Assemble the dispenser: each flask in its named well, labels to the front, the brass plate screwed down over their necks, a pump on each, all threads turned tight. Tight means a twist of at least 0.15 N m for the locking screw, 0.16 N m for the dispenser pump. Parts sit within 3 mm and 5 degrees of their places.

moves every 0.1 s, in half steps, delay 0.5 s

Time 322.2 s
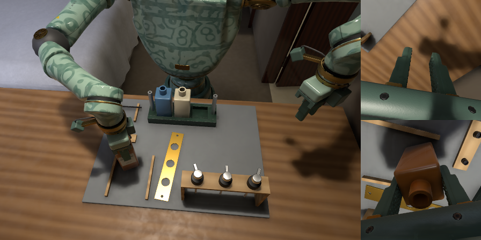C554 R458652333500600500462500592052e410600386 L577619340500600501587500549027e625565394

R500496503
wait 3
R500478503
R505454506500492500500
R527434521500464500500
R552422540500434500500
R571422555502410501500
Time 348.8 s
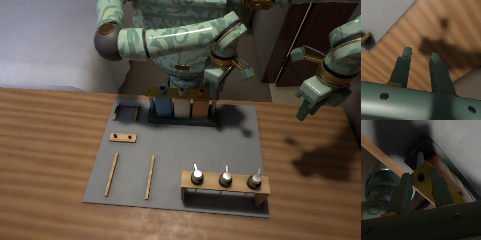C554 R527639376500600501444500417028e456592378 L578619340500600501587500549027e625566394

R397464474500492500500 L484500511
R378498469500492500500 L466504522
R373528468502490501500 L442506539
R375544469502490501500 L421508553500500500497
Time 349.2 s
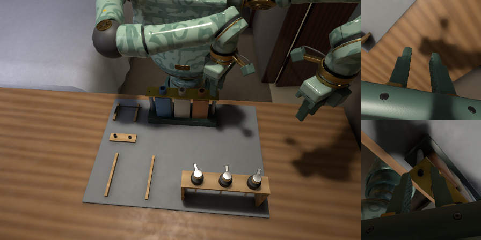C554 R526636376500600500444500417028e455589378 L578619340500600501587500549027e625566394

R378554472502490501500e396568531 L408510560
R379558470502492501500 L402512566
R379560470500492503500 L400514567
R381558471500490503500 L402514568
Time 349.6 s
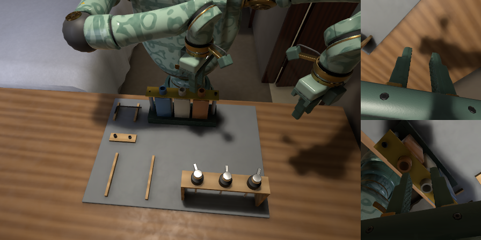C554 R507627371501600500448500414028e436585378 L574620342500600500587500549027e625565394

R381556471500490500500 L402512568500500503500
R382558473500492500500 L400514567
R391564474499492502500 L410524562
R407566476499494502500e469560554 L425536551
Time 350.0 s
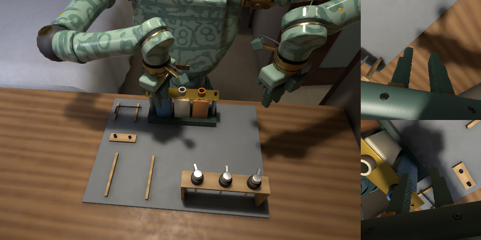C554 R481637364501600500454501411028e414598384 L557622354501600500587499549024e619560389

R443560486500496503500 L457540530
R478550496 L483536512
R500528500 L500522503
L502508501
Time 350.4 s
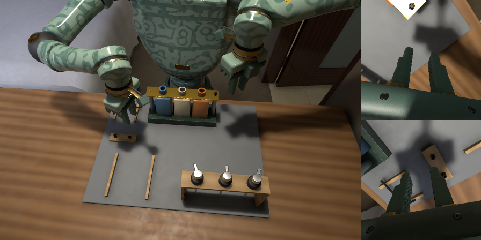C554 R456650358501600500460501408028e397610396 L536625368501600500587500549024e605553380

hold
hold
R502512501
R503522500500498497500
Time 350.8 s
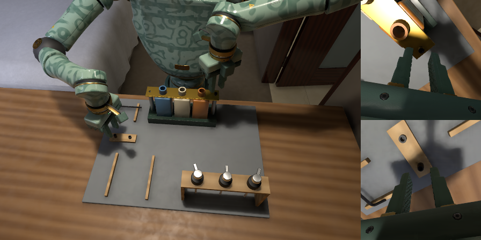C554 R443662355500600500463500407028e394620405 L526633375501600500587499549024e594552373

R500522500
R498512499500498500500
hold
hold
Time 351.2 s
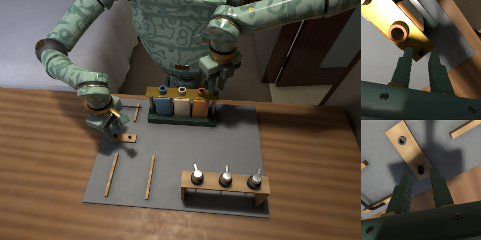C554 R443664355499600500463500407028e394621405 L526634375500600500587500549024e594553373

hold
R500498503500500500472
hold
hold
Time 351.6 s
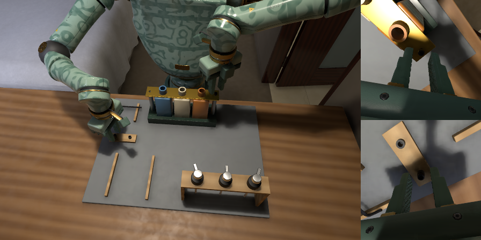C554 R443668355501600500465500407028e395624406 L526634375500600500587500549024e594553373

R500500500
hold
hold
hold
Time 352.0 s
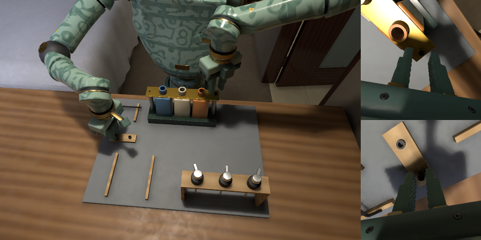C554 R443668355500600500465500406009e395624406 L526634375500600500587500549024e594553373

hold
hold
R500500500
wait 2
R502482501 L502508501
R506462505500496500500 L502516501
R524440521500482500500 L502518501
R545426540500464500500 L502516501
R563420553500450500500
R572422560502442501500
R577424564502440501500 L500500500
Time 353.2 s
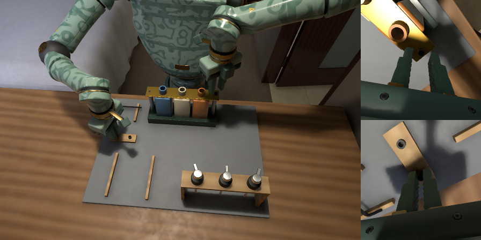C554 R444666355500600500465500406009e395623406 L526634375500600500587500549024e594553373

R577424564502440501500
R575430563503442500500
R568442560503448500500
R547478541501464498500
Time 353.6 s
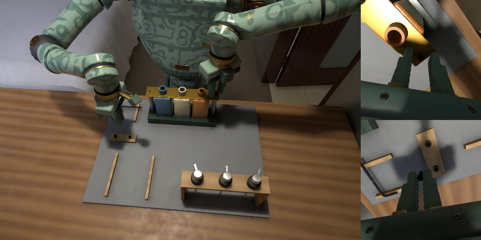C554 R450654360500600499482500402009e394614401 L527638375500600500587500549024e593555371

R523512520500480500500
R507518508
hold
R502500501
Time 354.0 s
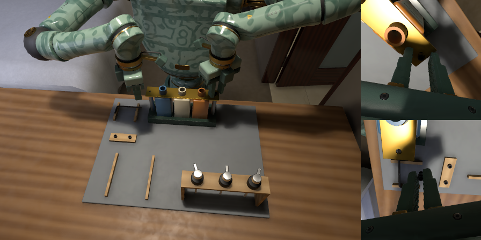C554 R467637375500600500529500404009e401602391 L527638375500600500587500549024e593555371

hold
hold
R502500501
hold
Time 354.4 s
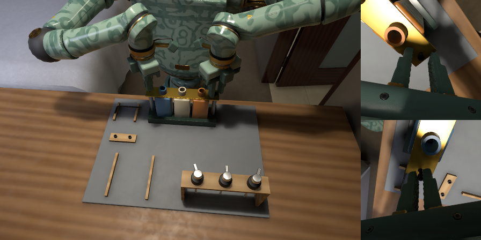C554 R473636380500600500546500411009e406601388 L527638375500600500587500549024e593555371

R500504503
R500508503
R499510502e502520504
R500510500e502520504
R502510501e500514503
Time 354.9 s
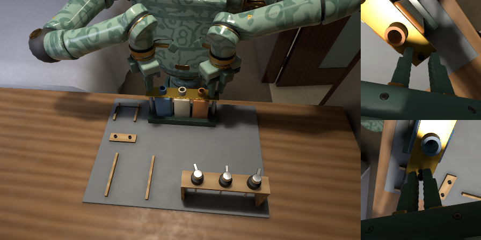C554 R474636380500600500546500411009e406602388 L527638375500600500587500549024e593555371

R502510501
hold
R500498500
hold
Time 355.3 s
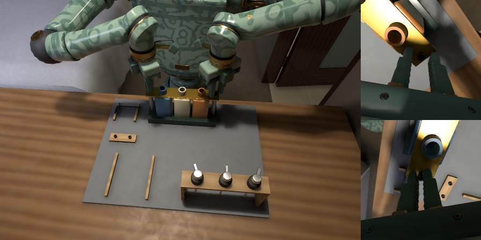C554 R474638380500600500546500411009e406604389 L527638375500600500587500549024e593555371

hold
hold
hold
hold
